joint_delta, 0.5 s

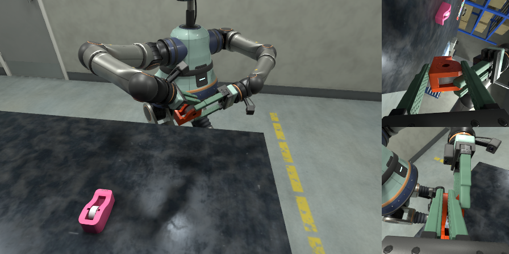R joints -49 118 48 76 -13 94 -64, 421 -278 195, -16 84 -52, 91 -7 -40, 8. L joints 91 -5 -94 61 -16 36 -142, 439 -282 157, -17 -96 -23, 38 -28 88, 56. Torso joints 191. Camera 890 -677 554, -62 50 -61, 62 78 2

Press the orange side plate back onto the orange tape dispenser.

R501495497493497514495492 L502519502515499504501516
